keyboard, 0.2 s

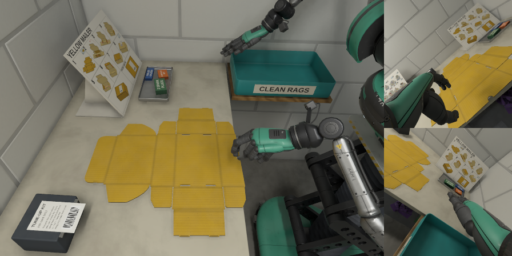R 238 519 958, 0 100 0, -100 0 4, 28, tips 56 104 74, 26 141 101, 5 153 102, -17 145 97, -39 121 88. L 169 547 462, -31 95 6, 93 31 -17, 58, tips 15 -10 124, 24 -81 125, 6 -85 125, -10 -41 66, -21 -39 60. Base. Camera 670, 1 69 72, 100 -2 0

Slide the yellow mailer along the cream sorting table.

L> d12 f24 s9 i4 e4 j11 x9 thumb 0 2 0 index 0 1 0 middle 0 1 0
